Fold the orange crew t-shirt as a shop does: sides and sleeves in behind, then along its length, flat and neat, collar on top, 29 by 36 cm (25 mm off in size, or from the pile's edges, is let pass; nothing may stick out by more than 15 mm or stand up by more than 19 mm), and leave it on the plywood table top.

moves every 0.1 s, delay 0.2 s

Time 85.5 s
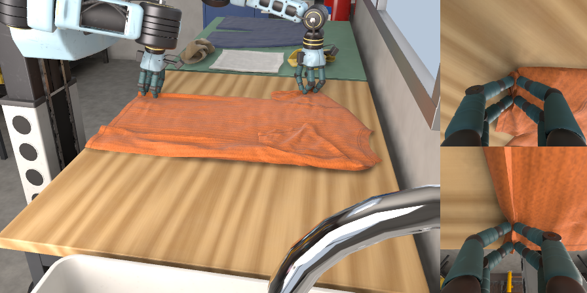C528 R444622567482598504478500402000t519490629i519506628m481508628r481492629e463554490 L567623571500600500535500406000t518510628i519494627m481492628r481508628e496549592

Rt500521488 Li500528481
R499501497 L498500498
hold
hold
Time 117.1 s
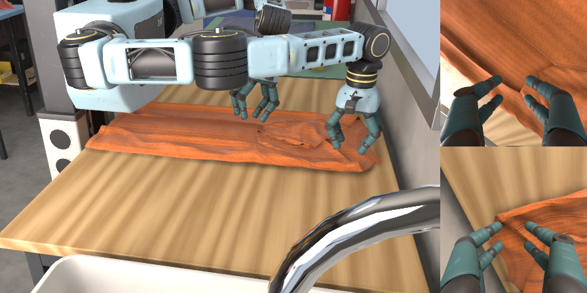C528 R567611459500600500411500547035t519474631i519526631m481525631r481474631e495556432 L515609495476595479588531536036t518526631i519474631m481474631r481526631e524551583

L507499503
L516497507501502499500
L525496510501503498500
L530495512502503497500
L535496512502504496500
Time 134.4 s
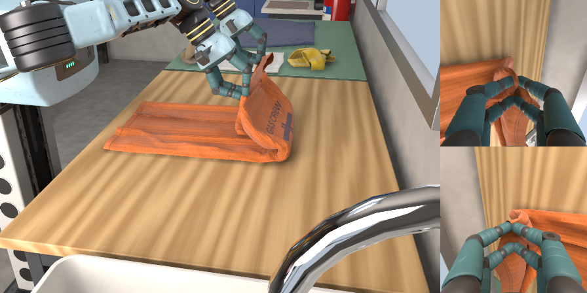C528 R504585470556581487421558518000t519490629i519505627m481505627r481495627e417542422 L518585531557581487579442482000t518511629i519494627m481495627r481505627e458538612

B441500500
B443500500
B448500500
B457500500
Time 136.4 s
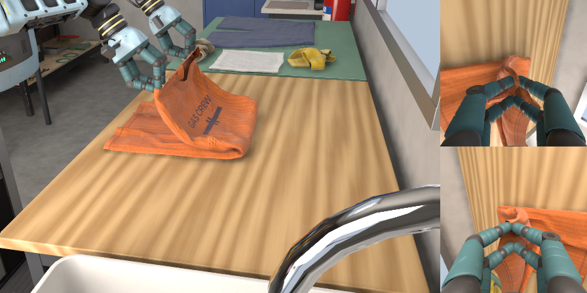C528 R461584480557581487421559518000t519490629i519504627m481505627r481495627e378542431 L475584541557581487579441482000t518511629i519494627m481495627r481505627e419538621

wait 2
R496502501500500499500 L497502500500500499500
R494504501500499497500 L495505500500500498500
R492507501499499496500 L493508501500500497500
R492508501499499496500 L492509501499500496500
R491510502499500496500 L491510501499500496500
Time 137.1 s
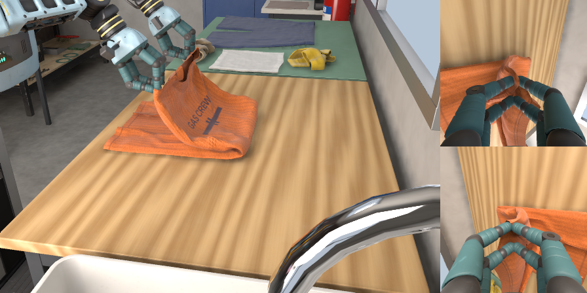C528 R461585480558580487422560518000t519490629i519504627m481505627r481495627e378543430 L475584541558580487578440482000t519511629i519494627m481495627r481505627e419539621

R491512502499500496500 L491511501499501496500
R490513502498500496500 L490512501500501495500
R489513502498500495500 L489513502500500495500
R488513502499499495500 L488513501500500494500
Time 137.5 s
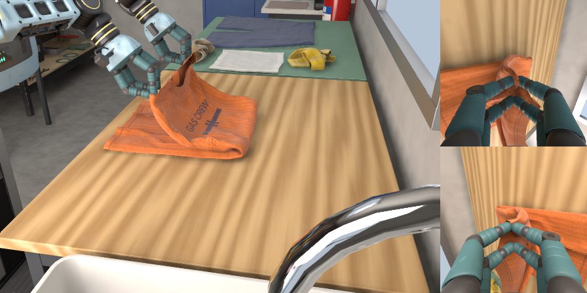C528 R458589481563577486425564516000t519490629i519504627m481505627r481495627e376545428 L472589541562577485575436482000t518511629i519494627m481495627r481505627e419540623

R488514502499499495500 L488514501499500494500
R488514502498499494500 L488515501499501494500
R488515502498500494500 L488515501499501494500
R488515503498500494500 L488515501499501494500
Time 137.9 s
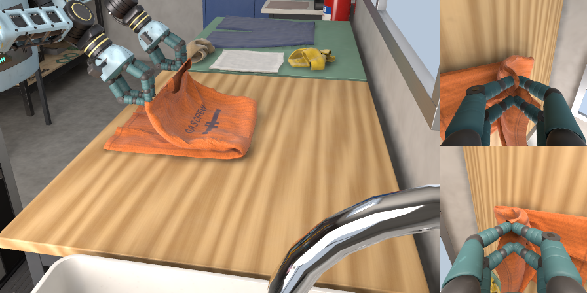C528 R454593482567572485429569514000t519490629i519504627m481505627r481495627e375547426 L468593542568572485570431482000t519511629i519494627m481495627r481505627e419543625

R489515503498500495500 L488515501500500494500
R489516503498499495500 L488515501500500495500e503506498
R489516502499499495500 L489515500500501495500e503505498
R489515502499499495500 L489516500500501495500e503506498
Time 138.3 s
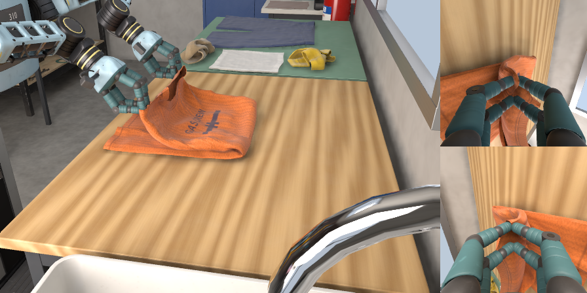C528 R451599483572567483434574512000t519490629i519504627m481505627r481495627e375550425 L465599542573567484565426482000t518511629i519494627m481495627r481505627e419545625

R490515502498500495500e502506500 L490515501500501495500e503506498
R492514502498500496500e504506502 L491514501500500495500
R492514503498499496500e504506502 L492513501500500496500
R492513502499499497500e503507502 L492513500500501496500
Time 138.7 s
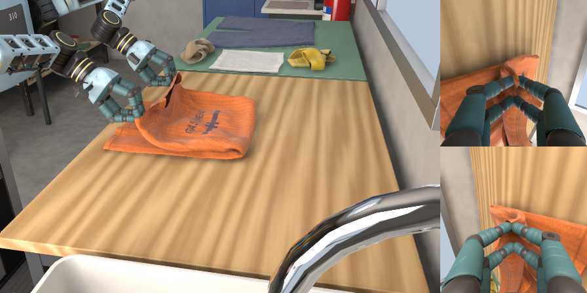C528 R447604483576562482439578510000t519490629i519504627m481505627r481495627e375552425 L461604542576562483560422482000t518511629i519494627m481495627r481505627e420547624

R493512502499499497500 L492512500500501497500
R493510502499500497500 L493511499500501497500
R494509502 L494509500
L496506500500500498500
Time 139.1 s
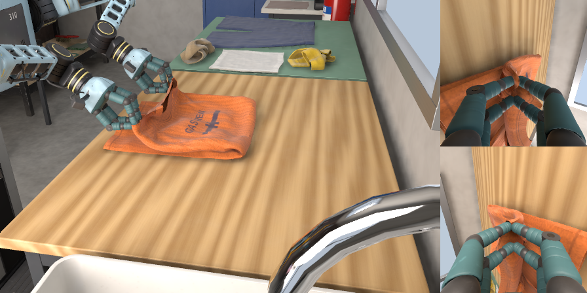C528 R445609484579559482442581508000t519490629i519504627m481505627r481495627e376555425 L459609542579559482556419482000t519511629i519494627m481495627r481505627e422549623

R498503500
hold
hold
hold
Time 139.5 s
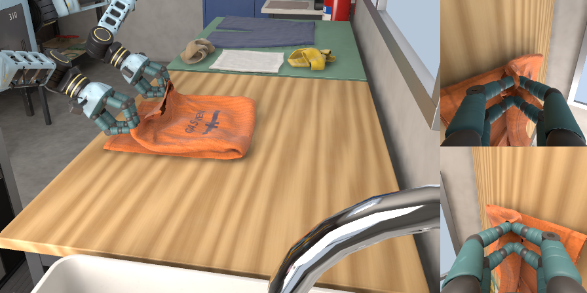C528 R444611484580558482443582508000t519490629i519504627m481505627r481495627e377556426 L458611542580557482555418482000t519511629i519494627m481495627r481505627e422551623

hold
hold
hold
L500500500
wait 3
R502495500 L502494500500500501500
R505490500 L505489499
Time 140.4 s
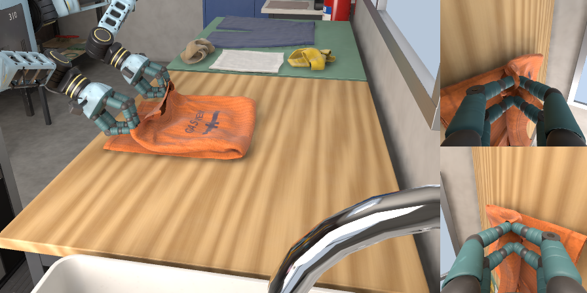C528 R444611484580558482443582508000t519490629i519504627m481505627r481495627e377556426 L458611542580557482555418482000t519511629i519494627m481495627r481505627e422551622

R508485499500500501500 L507485498500500502500
R509483498501500502500 L509484497500500502500
R510481498501500503500 L510481497500499502500
R511480498501500503500 L511480497500499503500
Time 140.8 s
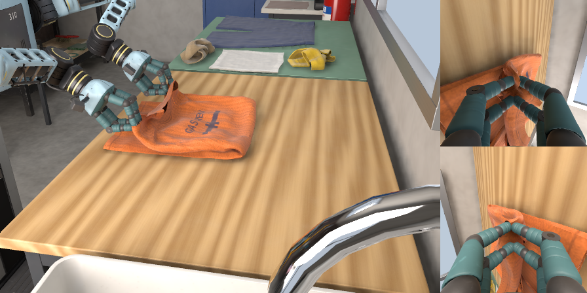C528 R446608484579558482442581508000t519490629i519504627m481505627r481495627e377555426 L460608542579558482556419482000t519511629i519494627m481495627r481505627e422549623

R512478498501500503500 L512478496
R513477499501500502500e499487502 L513477496500500503500
R514476498501501503500 L514476496500500503500
R516475498502501503500 L515475496500500503500e497487497
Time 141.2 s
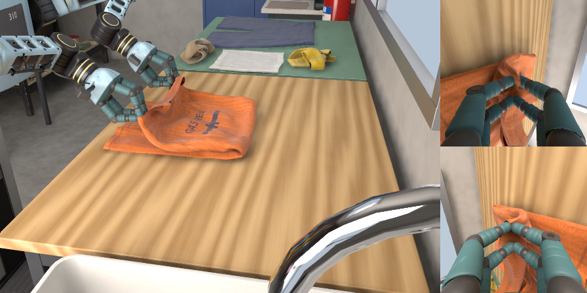C528 R451601483577562483439579509000t519490629i519504627m481505627r481495627e376550426 L465601540577561483559421482000t518511629i519494627m481495627r481505627e421546623

R517475498502500503500 L516475495500499504500
R517475497502500503500 L517474495500499504500
R518474497501500503500 L517474494500499504500
R519474498501501503500 L518474495500500504500
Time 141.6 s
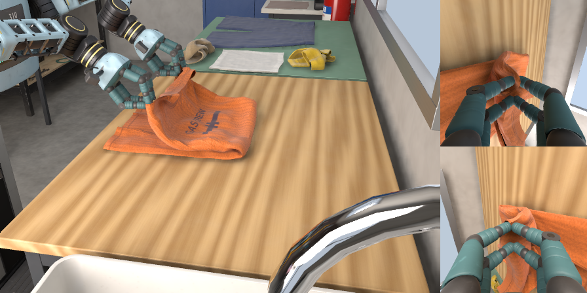C528 R457593482574565483436576511000t519490629i519504627m481505627r481495627e376546427 L470593538574565483563424482000t518511629i519494627m481495627r481505627e420541622

R519474498501501503500 L519474495499500503500
R520473497502501503500 L520474495499500503500
R520473497502500503500 L520473495499499503500
R521473496501501502500e507489512 L520473495
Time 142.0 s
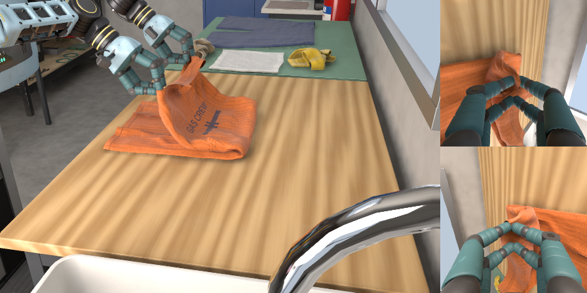C528 R464584481571568484433573513000t519490629i519504627m481505627r481495627e378543430 L477584536571569484566427483000t518511629i519494627m481495627r481505627e420539619

R521474496501501502500 L520473494500499502500
R521474496 L521474495e502491484
R521475496501500501500 L521475495500499501500
R521475496 L521476495
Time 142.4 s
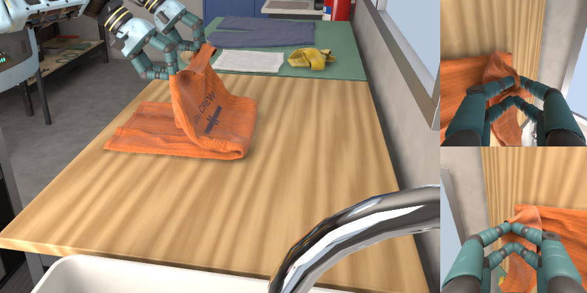C528 R471575479569571484430570515000t519490629i519504627m481505627r481495627e380540434 L484575534569571484569430483000t518511629i519494627m481495627r481505627e421536614

R521476496 L521477495
R521478496500501500500 L521478495499500500500
R521479497 L521479495
R520480496 L520480496
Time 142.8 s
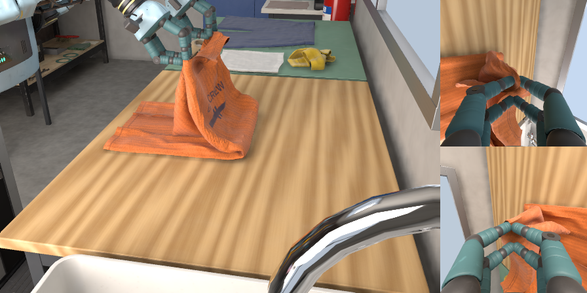C528 R479566478568572485430569516000t519490629i519504627m481505627r481495627e384538438 L492567532568572485570431484000t518511629i519494627m481495627r481505627e422534608

R520482496500500499500 L519482497
R519483496 L518483496
R517484497 L517484496
R516485497 L516485497
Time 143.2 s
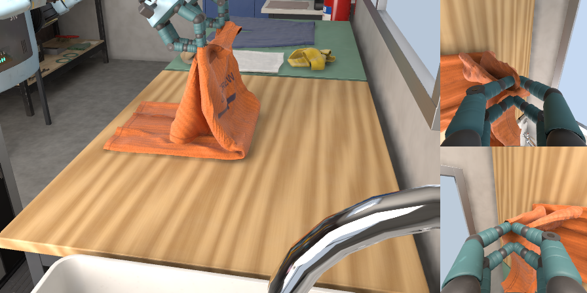C528 R487560476567572485429569516000t519490629i519504627m481505627r481495627e387536444 L500560530567572484571431484000t518511629i519494627m481495627r481505627e422534602

R514487497 L515487498
R512489498 L512489497
R507492499 L507492498
hold
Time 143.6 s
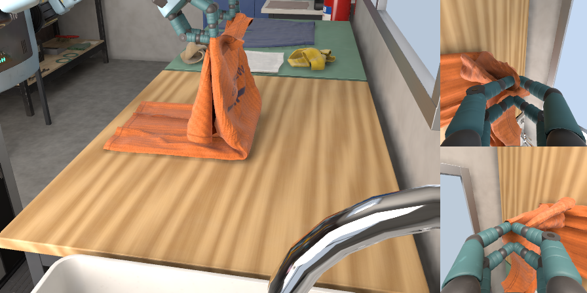C528 R493555475567572485429569516000t519490629i519504627m481505627r481495627e390536450 L506555529567572484570431484000t518511629i519494627m481495627r481505627e423533596

hold
hold
hold
hold
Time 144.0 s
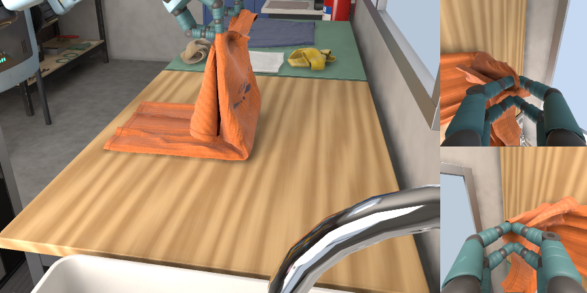C528 R494554474568572485430569516000t519490629i519504627m481505627r481495627e391535451 L507554528568572484570431484000t518511629i519494627m481495627r481505627e423533594

hold
hold
L499500500501500500500
hold
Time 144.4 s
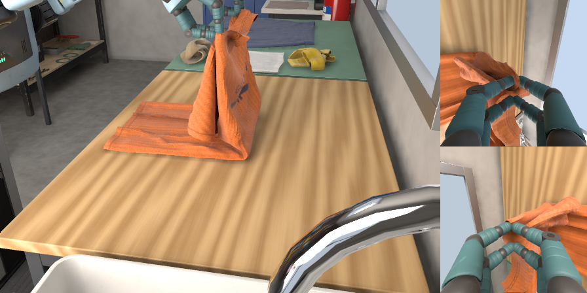C528 R494554474568572485430569516000t519490629i519504627m481505627r481495627e391535451 L508554528568572484570430484000t518511629i519494627m481495627r481505627e423533595

hold
L498499501
hold
hold
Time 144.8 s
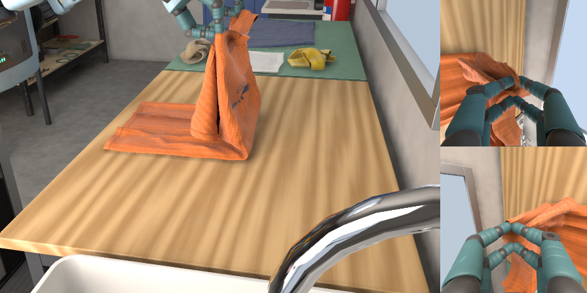C528 R494554474568572485430569516000t519490629i519504627m481505627r481495627e391535451 L508554528568572485570431484000t518511629i519494627m481495627r481505627e423533594

hold
hold
hold
hold
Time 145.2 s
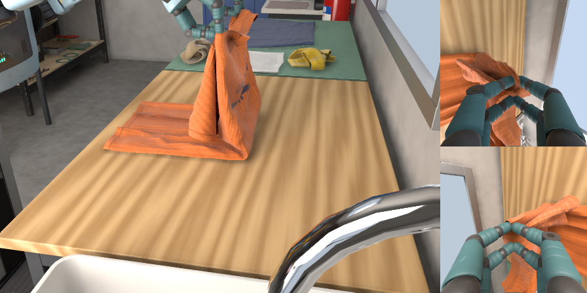C528 R494554474568572485430569516000t519490629i519504627m481505627r481495627e391535451 L508554528568572485570431484000t518511629i519494627m481495627r481505627e423533594

hold
hold
hold
hold
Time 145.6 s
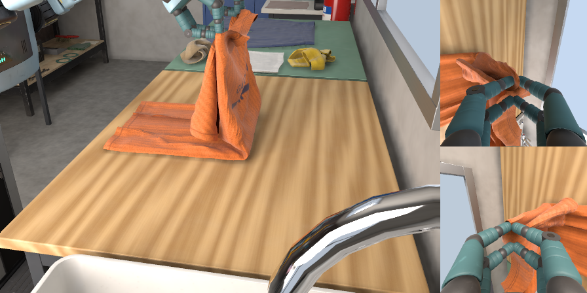C528 R494554474568572485430569516000t519490629i519504627m481505627r481495627e391535451 L508554528568572485570431484000t518511629i519494627m481495627r481505627e423533594

hold
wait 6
R500499503500499500500 L499499498500501500500
R502499505500498500500 L500499495500502500500
R504500508500496500500 L501500492500504500500
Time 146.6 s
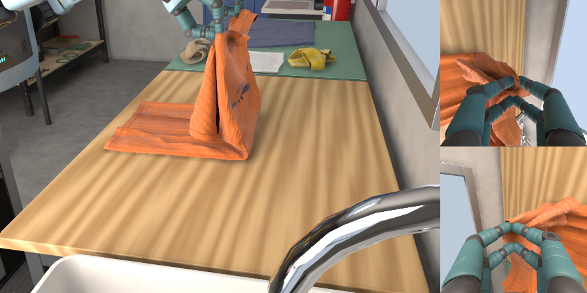C528 R494554474568572485430569516000t519490629i519504627m481505627r481495627e391536451 L508554528568572485570431484000t518511629i519494627m481495627r481505627e423533594

R505500509500495500500 L501500491500505500500
R506500511500495500500 L501500489500505500500
R506500512500495500500 L501500489500505499500
R506500512500494499500 L501500488499506499500
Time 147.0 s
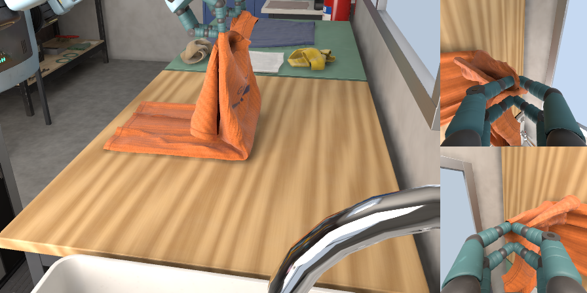C528 R496554477568572488429569513000t519490629i519504627m481505627r481495627e392536453 L508554525567572482570431480000t518511629i519494627m481495627r481505627e423534591

R506500512500494499500 L502500488499506499500
R506500512500494499500 L502500488500506500500
R506500512500494500500 L502499488500506500500
R506499512500494500500 L501499488500506500500
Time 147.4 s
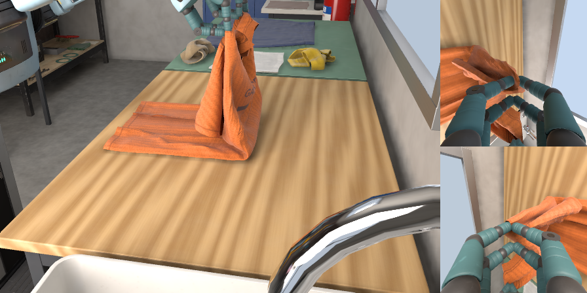C528 R499554481569572493429570508000t519490629i519504627m481505627r481495627e394537456 L509554521566572477568430476000t519511629i519494627m481495627r481505627e423535588

R505499511500495500500 L501500489500505500500
R505500509500496499500 L500500491500504499500
R503500508500496499500 L500500492500504499500
R502500505
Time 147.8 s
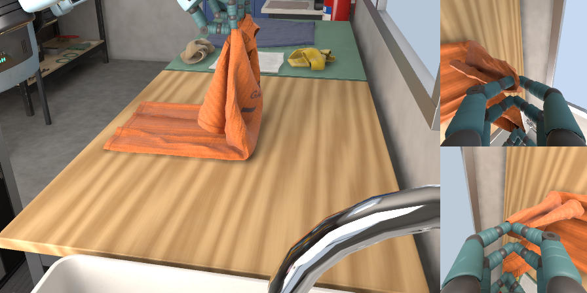C528 R502554485569572497428569503000t519490629i519504627m481505627r481495627e396538461 L510554517564572473566431471000t519511629i519494627m481495627r481505627e423536584

hold
hold
hold
hold
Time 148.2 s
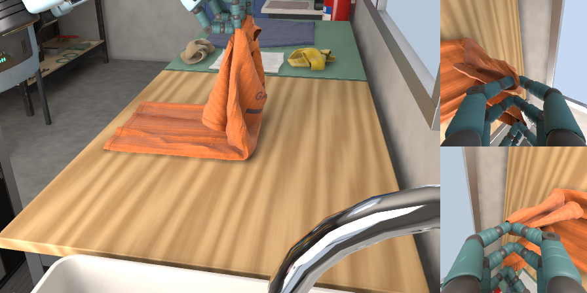C528 R503554487570572499428570501000t519490629i519504627m481505627r481495627e396538462 L510554515563572471565430469000t519511629i519494627m481495627r481505627e423537583

hold
R498499500
R497498500 L497499501
hold
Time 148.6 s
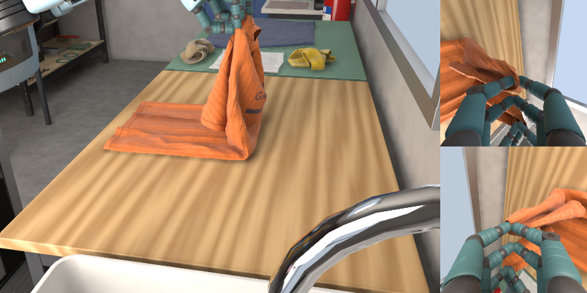C528 R503554487570572499428570501000t519490629i519504627m481505627r481495627e396538462 L511554515563572471565430469000t519511629i519494627m481495627r481505627e423537583

hold
hold
hold
hold
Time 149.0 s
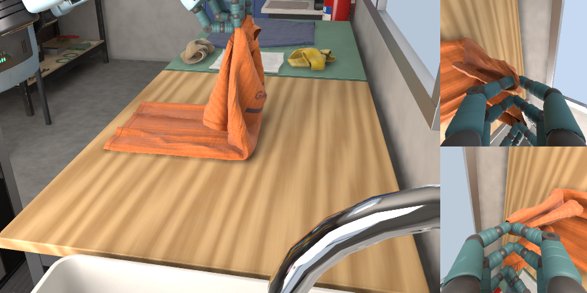C528 R503554487570572499428570501000t519490629i519504627m481505627r481495627e396538461 L510554515563572471565430470000t519511629i519494627m481495627r481505627e423537583

hold
hold
hold
hold
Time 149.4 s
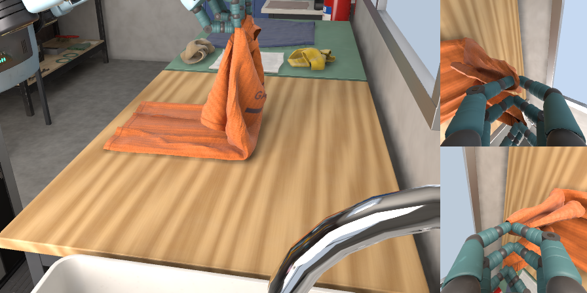C528 R503554487570572499428570501000t519490629i519504627m481505627r481495627e396538461 L510554515563572471565430470000t519511629i519494627m481495627r481505627e423537583

hold
hold
hold
hold
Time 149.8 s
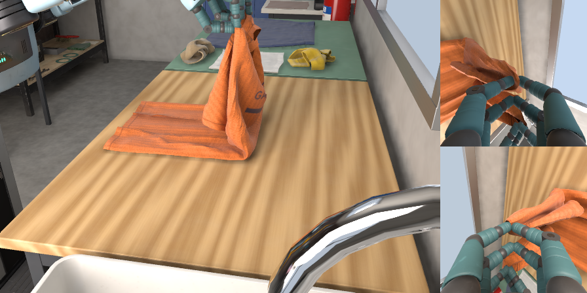C528 R503554487570572499428570501000t519490629i519504627m481505627r481495627e396538461 L510554515563572471565430470000t519511629i519494627m481495627r481505627e423537583

hold
hold
hold
hold
hold
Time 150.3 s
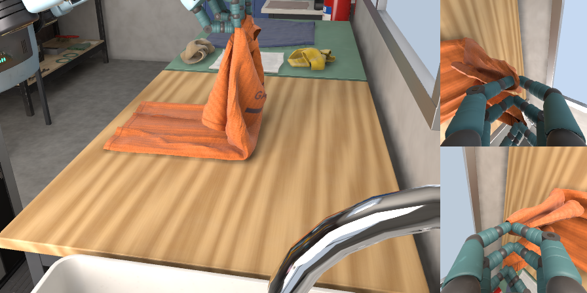C528 R503554487570572499428570501000t519490629i519504627m481505627r481495627e396538461 L510554515563572471565430470000t519511629i519494627m481495627r481505627e423537583

hold
B502500500
B510500500
L499500500500500501500 B521500500
R502502499500500501500 L502502500500500501500 B531500500
B539500500
